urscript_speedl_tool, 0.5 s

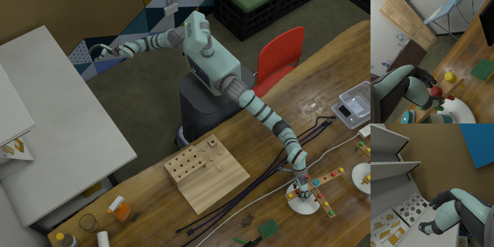R -550 1459 1283, -80 23 -55, -59 -15 80, 42, tips 13 12 104, 18 67 105, 3 67 105. L 481 1569 533, 1 100 -2, -43 2 90, 31, tips 13 -18 105, 18 -60 105, 4 -61 106. Base. Camera 1809, -2 87 50, 100 3 0

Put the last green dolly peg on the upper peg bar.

speedl(in_tool([0.000, 0.000, 0.000, 0.00, 0.00, 0.00]), a=5) # right
rq_move(121) # right
set_thumb([0.000, 0.000, 0.000]) # right
set_index([0.000, 0.000, 0.000]) # right
set_middle([0.000, 0.000, 0.000]) # right
speedl(in_tool([0.044, -0.006, -0.073, 0.02, -0.03, 0.11]), a=5) # left
rq_move(157) # left
set_thumb([0.000, 0.000, 0.000]) # left
set_index([0.000, 0.000, 0.000]) # left
set_middle([0.000, 0.000, 0.000]) # left
set_base([0.000, 0.000, 0.000])
